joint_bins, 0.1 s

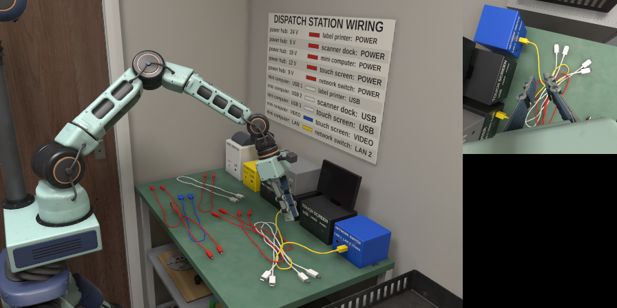R joints -17 49 -47 88 27 38 28, 627 -231 132, 21 -36 -91, -86 -51 0, 22. Torso joints 341. Base. Camera -63 -1112 730, 45 82 -35, 88 -48 1

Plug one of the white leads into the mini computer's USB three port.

132 136 122 120 130 137 144 40 128 128 128 128
